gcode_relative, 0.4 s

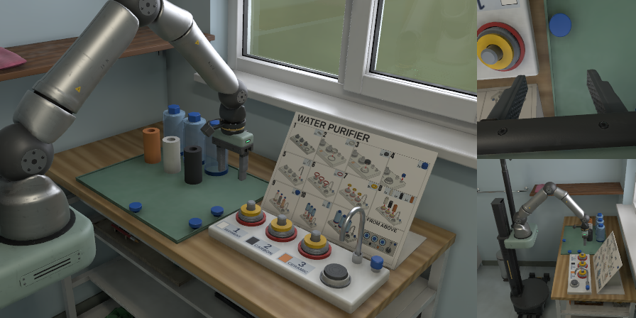R 584 -44 133, 0 0 -100, -1 100 0, 69. Base. Camera -341 -938 765, 66 62 -42, 69 -72 2

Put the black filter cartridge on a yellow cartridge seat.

G91 G1 X20.6 Y94.2 Z17.2
